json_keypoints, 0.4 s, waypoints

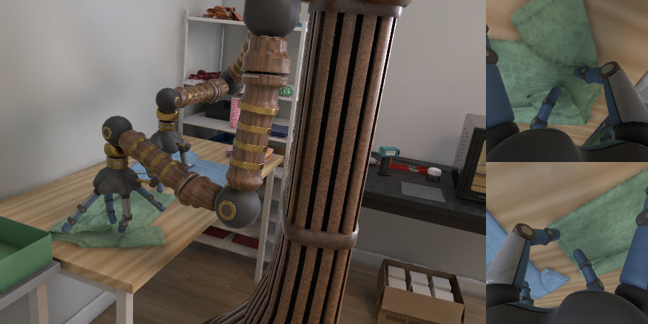R 410 -182 868, 0 0 -100, 99 15 0, 42, tips 0 -31 179, 146 0 158, 0 31 179, -145 0 158. L 474 108 826, 0 0 -100, -68 73 0, 42, tips 0 31 179, 146 0 158, 0 -31 179, -146 0 158. Base. Camera 54 1207 1427, 6 -95 -32, -99 -9 9
{"right": {"points": [410.3, -182.9, 988.3, 379.6, -186.9, 868.3, 441.0, -177.8, 868.4], "thumb": [0.0, -30.8, 178.9], "index": [145.8, 0.0, 157.7], "middle": [0.0, 30.9, 178.9], "ring": [-145.4, 0.0, 157.8]}, "left": {"points": [474.3, 108.0, 945.8, 453.3, 131.0, 825.8, 495.6, 85.8, 825.7], "thumb": [0.0, 30.6, 179.0], "index": [145.7, 0.0, 157.8], "middle": [0.0, -30.9, 179.0], "ring": [-145.6, 0.0, 157.6]}, "base": [0.0, 0.0, 0.000]}

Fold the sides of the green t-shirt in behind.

{"right": {"points": [406.6, -195.7, 946.9, 376.5, -203.5, 826.9, 436.5, -187.0, 826.9], "thumb": [0.0, -30.6, 178.9], "index": [145.0, 0.0, 158.3], "middle": [0.0, 31.0, 178.9], "ring": [-145.8, 0.0, 157.5]}, "left": {"points": [371.3, 86.7, 958.1, 354.7, 113.3, 838.2, 387.4, 60.7, 838.0], "thumb": [0.0, 31.0, 179.0], "index": [146.2, 0.0, 157.8], "middle": [0.0, -30.8, 178.9], "ring": [-145.4, 0.0, 157.6]}}
